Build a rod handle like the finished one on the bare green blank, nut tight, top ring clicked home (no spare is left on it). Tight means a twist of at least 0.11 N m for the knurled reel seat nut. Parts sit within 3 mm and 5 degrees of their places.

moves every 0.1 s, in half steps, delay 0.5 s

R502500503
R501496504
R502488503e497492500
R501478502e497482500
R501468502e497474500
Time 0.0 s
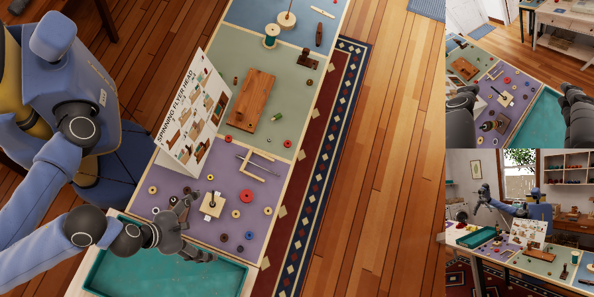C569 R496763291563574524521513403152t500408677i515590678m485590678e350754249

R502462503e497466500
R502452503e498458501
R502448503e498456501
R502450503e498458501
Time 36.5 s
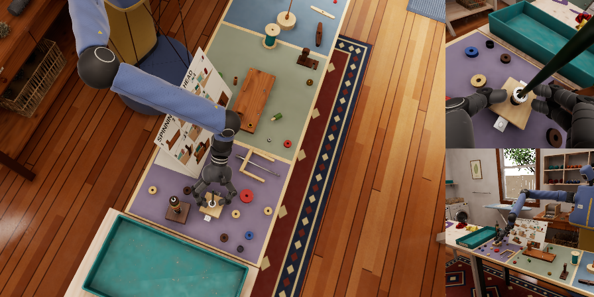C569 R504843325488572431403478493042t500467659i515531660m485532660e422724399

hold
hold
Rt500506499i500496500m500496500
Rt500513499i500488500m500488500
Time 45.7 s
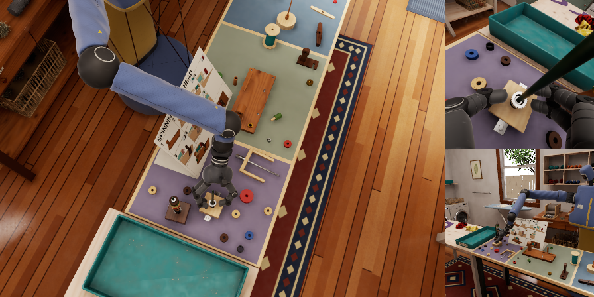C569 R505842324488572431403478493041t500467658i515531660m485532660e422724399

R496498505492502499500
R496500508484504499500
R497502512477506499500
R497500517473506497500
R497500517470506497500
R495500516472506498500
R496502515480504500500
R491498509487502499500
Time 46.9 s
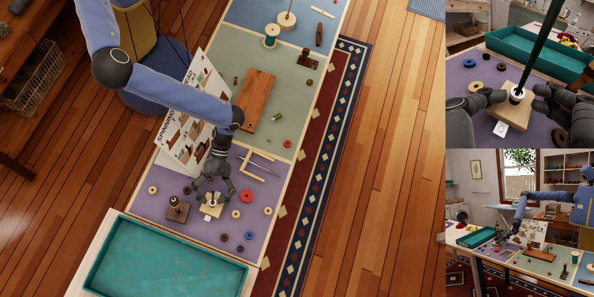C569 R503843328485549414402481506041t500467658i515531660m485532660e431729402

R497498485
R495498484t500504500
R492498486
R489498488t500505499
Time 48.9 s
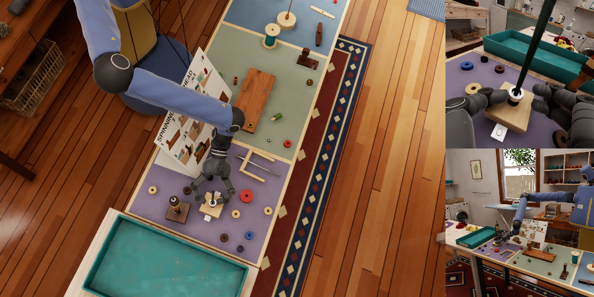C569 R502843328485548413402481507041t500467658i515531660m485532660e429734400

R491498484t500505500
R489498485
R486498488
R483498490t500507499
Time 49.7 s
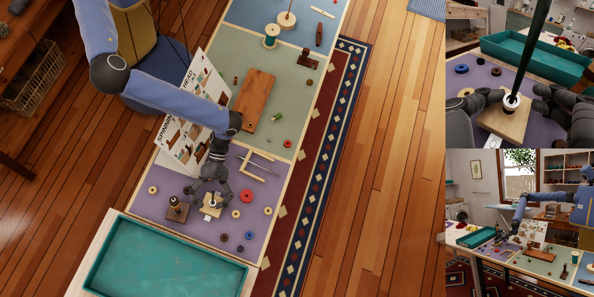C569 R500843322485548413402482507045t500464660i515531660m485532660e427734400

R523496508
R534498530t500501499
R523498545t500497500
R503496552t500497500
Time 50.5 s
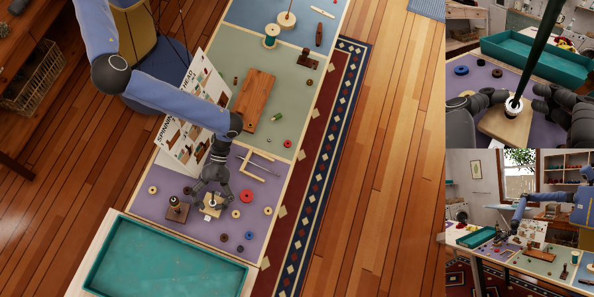C569 R503843324485548414402481507039t500470658i515531660m485532660e429735400

R495498484t500504500
R495498484t500504500
R494498485t500505499
R489498485
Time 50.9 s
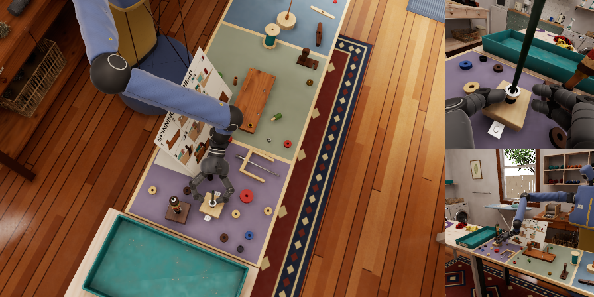C569 R501843327485548413402482506045t500464659i515531660m485532660e427734400

R486498488t500506499
R483498490t500507499
R481496491e492498499
R481496491t500508498
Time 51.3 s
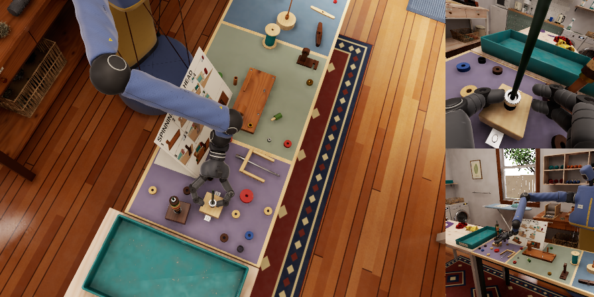C569 R501843324485548413402481507045t500464659i515531660m485532660e427734400

R490496490t500509497
R505496489
R523496508
R533496528
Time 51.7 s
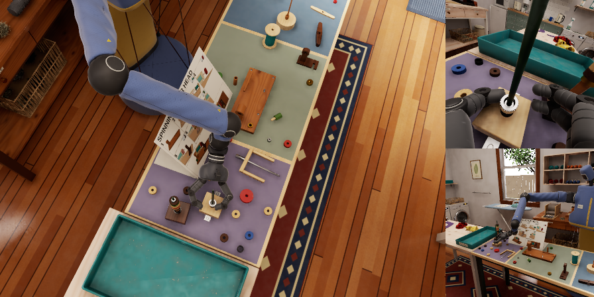C569 R499843320484548414402482507044t500464660i515531660m485532660e426734399

R523496545t500499500
R504496554
R486496535t500499499
R479496505
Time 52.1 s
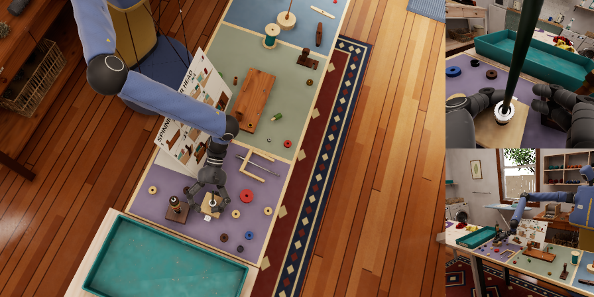C569 R500843319484548414402481507037t500472658i515531660m485532660e427734400

R485498489t500501499
R491500484
R495500484
R495498484t500505499
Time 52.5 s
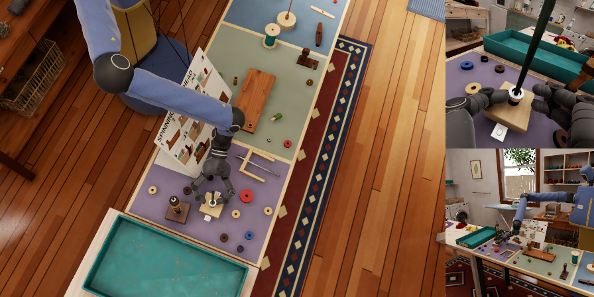C569 R502843328485548413402482507042t500466659i515531660m485532660e429734400

R491496484t500505500
R488498484
R485498486t500506500
R483498490t500507499
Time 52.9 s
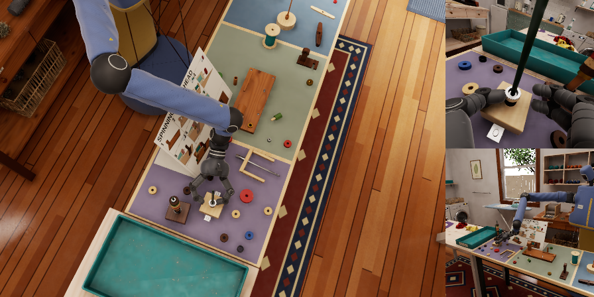C569 R501843326485548413402482507044t500465658i515531660m485532660e428734400

R483498493t500508498
R483498493
R490496490t500509497
R503496490
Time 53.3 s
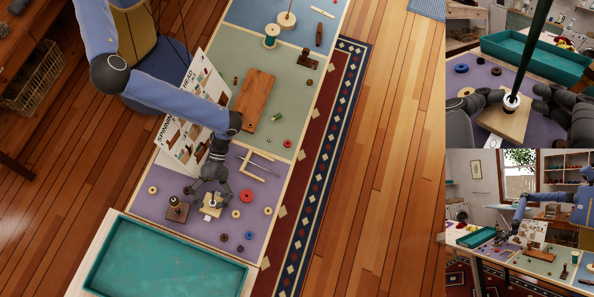C569 R500843322485548413402482507045t500464659i515531660m485532660e427734400

R523496508
R535496529t500501499
R524496547
R505496555t500499499
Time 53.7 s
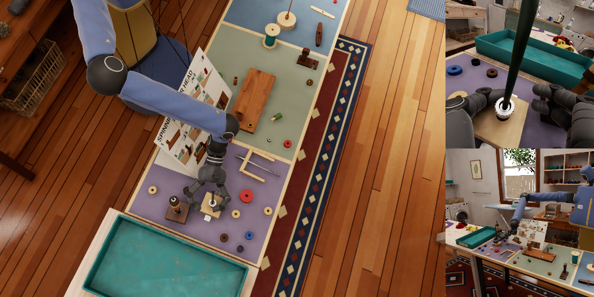C569 R498844319484548414402481508040t500468659i515531660m485532660e425734399

R495496538t500499499
Rt500499499
Rt500499499
Rt500499500
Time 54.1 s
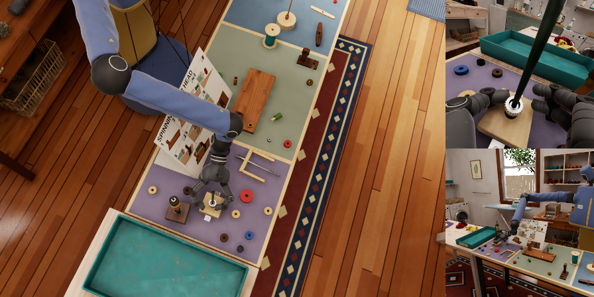C569 R503844325485548414402481507038t500470658i515531660m485532660e429735400

hold
Rt500498501
hold
Rt500499501
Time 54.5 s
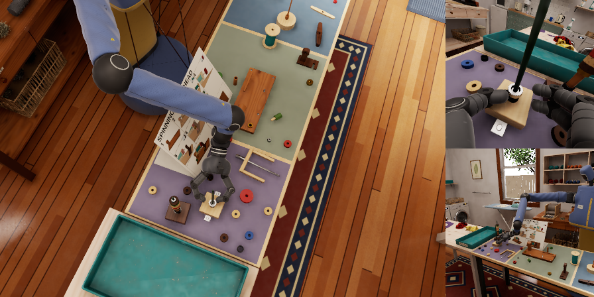C569 R502844328485548413402481507040t500469657i515531660m485532660e429735400

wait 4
R489496498
R483498493
R487498489
R495498486
R497496485t500503499
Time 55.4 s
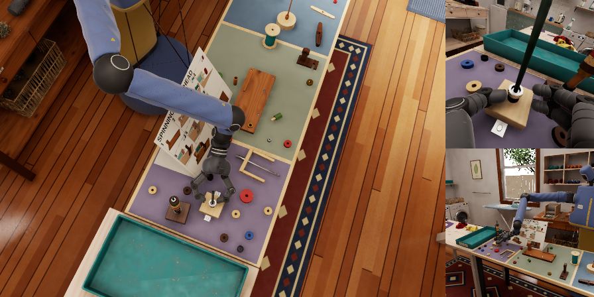C569 R502844328485548413402481507042t500467658i515531660m485532660e430735400

R494496485t500504500
R492496486
R491498487t500505499
R487498489t500506499e494502499
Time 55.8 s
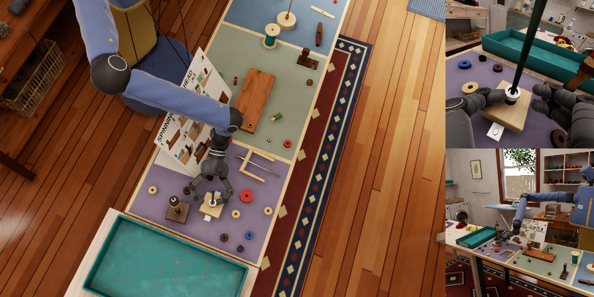C569 R501844326485548413402481507044t500464659i515531660m485532660e428735400

R483498490t500506499e492498499
R483496493t500507498
R482496496t500507498
R493496493
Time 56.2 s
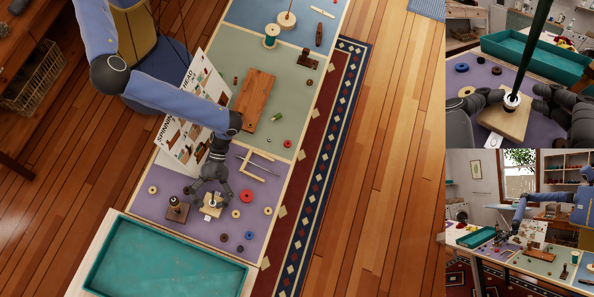C569 R501844322485548414402481507044t500464659i515531660m485532660e427735400

R506496491t500506497
R526496508
R534498530t500499500
R521498546t500496501
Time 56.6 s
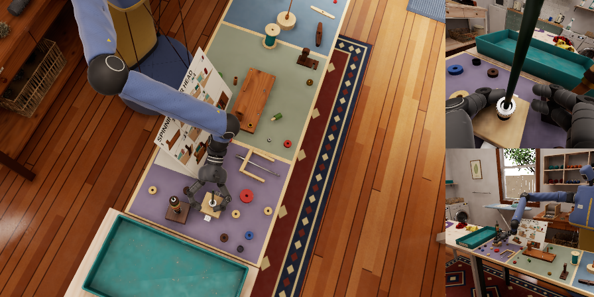C569 R497844319484548414402481508042t500467659i515531660m485532660e425734399

R502496550t500496501
R485496531
R479496505
R487498492
